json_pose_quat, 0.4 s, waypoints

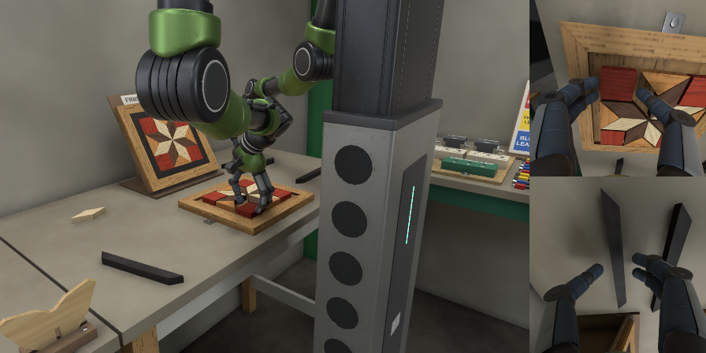R 547 -385 41, 0 0 -100, -100 1 0, 40, tips 0 -29 145, 12 28 147, -12 28 147. L 221 -31 41, 0 -2 -100, 100 -1 0, 52, tips 0 35 145, 12 -34 147, -12 -34 147. Base. Camera -352 642 426, 58 -74 -34, -79 -61 -1
{"right": {"position": [0.547, -0.385, 0.041], "rotation": [0.001, 0.703, -0.712, -0.001], "gripper": 0.040, "thumb": [0.000, -0.029, 0.145], "index": [0.012, 0.028, 0.147], "middle": [-0.012, 0.028, 0.147]}, "left": {"position": [0.221, -0.031, 0.041], "rotation": [0.006, 0.710, 0.704, -0.007], "gripper": 0.052, "thumb": [0.000, 0.035, 0.145], "index": [0.012, -0.034, 0.147], "middle": [-0.012, -0.034, 0.147]}, "base": [0.000, 0.000, 0.000]}

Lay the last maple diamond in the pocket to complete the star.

{"right": {"position": [0.546, -0.385, 0.041], "gripper": 0.041, "middle": [-0.012, 0.027, 0.147]}, "left": {"position": [0.278, 0.013, 0.069], "gripper": 0.054, "thumb": [0.000, 0.036, 0.145], "index": [0.012, -0.036, 0.147], "middle": [-0.012, -0.036, 0.147]}, "base": [0.001, 0.000, 0.000]}
